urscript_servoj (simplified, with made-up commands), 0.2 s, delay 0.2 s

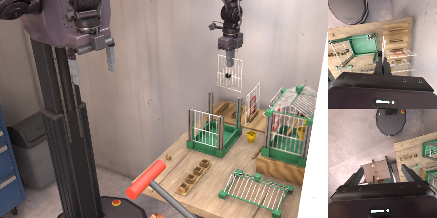R joints 132 45 -117 122 -79 26 162, 404 -182 479, 0 0 -100, 0 100 0, 110. L joints 86 81 -98 92 -78 -2 98, 415 490 300, 0 2 -100, 4 100 2, 2. Torso joints 934. Base. Camera 1199 -756 863, -61 64 -47, 74 67 -4
right: servoj([2.3017, 0.7936, -2.0422, 2.1276, -1.3744, 0.4578, 2.8313])
right: rq_move(0)
left: servoj([1.4975, 1.4203, -1.7157, 1.6051, -1.3543, -0.0361, 1.7098])
left: rq_move(251)
set_torso([0.934])
set_base([0.000, 0.000, 0.0000])

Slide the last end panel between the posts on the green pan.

right: servoj([2.3014, 0.7920, -2.0412, 2.1286, -1.3737, 0.4576, 2.8340])
left: servoj([1.5591, 1.3657, -1.7492, 1.6836, -1.3832, -0.0250, 2.0489])
left: rq_move(255)
set_base([0.000, 0.000, -0.0004])
